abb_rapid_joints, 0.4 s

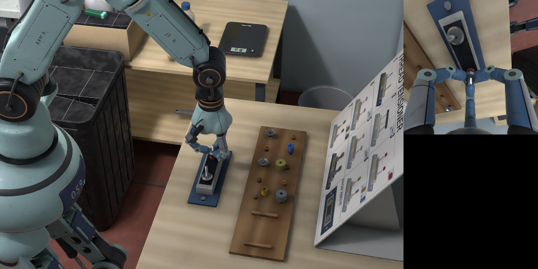R joints -11 21 115 -3 37 -119, 420 78 51, 0 -1 -100, -67 74 -1, 18, tips 0 -18 132, 15 8 132, -15 7 132. Torso joints 292. Base. Camera 718 -1069 1182, -20 71 -67, 97 24 -4
MoveAbsJ [-10.5,21.3,115.3,-2.9,36.6,-119.4], vmax, fine, tool0;
g_MoveTo 18.1;
Set_thumb [0.0,-18.1,132.1];
Set_index [14.8,7.6,132.3];
Set_middle [-14.7,7.1,132.2];
Set_torso [291.8];
Set_base [0.0,0.0,0.0];

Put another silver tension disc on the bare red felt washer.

MoveAbsJ [-10.5,22.0,115.5,-3.0,35.7,-119.3], vmax, fine, tool0;
g_MoveTo 3.0;
Set_thumb [0.0,-15.9,130.3];
Set_index [12.4,5.0,130.3];
Set_middle [-13.4,5.0,131.2];
Set_base [-0.1,-0.2,0.0];
